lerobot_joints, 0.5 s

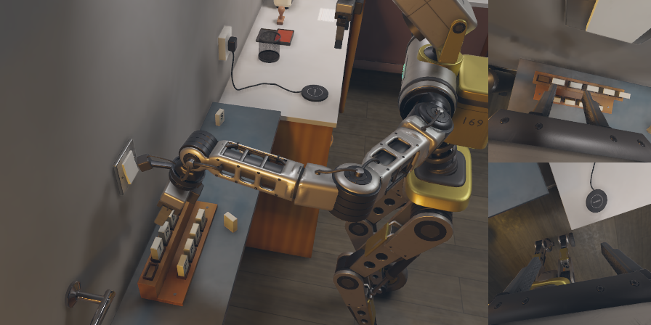R joints 122 61 -89 127 -59 104 -111, 299 -220 281, 0 0 -100, 0 -100 0, 110. L joints 107 69 -102 71 91 -70 8, 545 512 195, 42 4 -91, 9 -100 0, 47. Torso joints 422. Camera 171 1117 983, 22 -70 -68, -95 -31 1
{"right_j1.pos": 122.5, "right_j2.pos": 61.2, "right_j3.pos": -89.0, "right_j4.pos": 126.6, "right_j5.pos": -59.3, "right_j6.pos": 103.6, "right_j7.pos": -110.7, "right_grip.pos": 100, "left_j1.pos": 106.8, "left_j2.pos": 69.0, "left_j3.pos": -102.5, "left_j4.pos": 71.4, "left_j5.pos": 91.2, "left_j6.pos": -70.3, "left_j7.pos": 7.6, "left_grip.pos": 43, "t1.pos": 422.1}

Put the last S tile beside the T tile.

{"right_j1.pos": 122.5, "right_j2.pos": 61.2, "right_j3.pos": -89.0, "right_j4.pos": 126.6, "right_j5.pos": -59.2, "right_j6.pos": 103.7, "right_j7.pos": -110.7, "right_grip.pos": 100, "left_j1.pos": 106.3, "left_j2.pos": 65.2, "left_j3.pos": -105.6, "left_j4.pos": 90.9, "left_j5.pos": 84.4, "left_j6.pos": -67.1, "left_j7.pos": 29.9, "left_grip.pos": 43, "t1.pos": 421.6}
